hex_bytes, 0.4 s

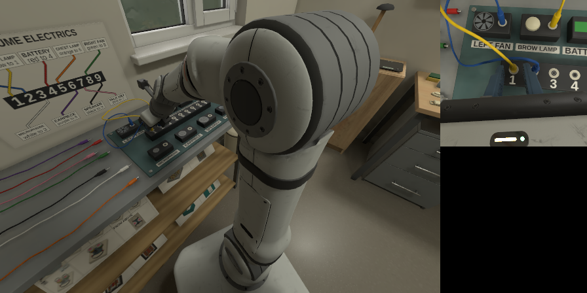R -261 380 486, -54 77 32, 51 0 86, 30. Base. Camera 1245, 0 71 70, 100 0 0

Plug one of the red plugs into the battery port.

9687B75737E873570BBAE800800800
